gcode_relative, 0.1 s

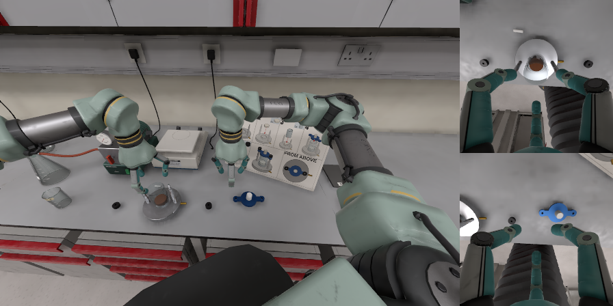R 421 -180 164, 0 -1 -100, -80 -60 0, 57, tips 0 -37 147, 32 18 147, -32 19 146. L 514 70 161, 0 0 -100, 11 -99 0, 74, tips 0 45 147, 39 -22 147, -39 -22 147. Base. Head -24 40. Camera 105 -34 551, 70 -31 -65, -41 -91 0

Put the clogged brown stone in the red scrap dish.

T1 G91 G1 X-0.2 Y-0.1 Z0.3 A0.0 B0.0 C0.0 S57.1
T2 G91 G1 X-0.3 Y-0.3 Z0.3 A0.0 B0.0 C0.0 S73.6
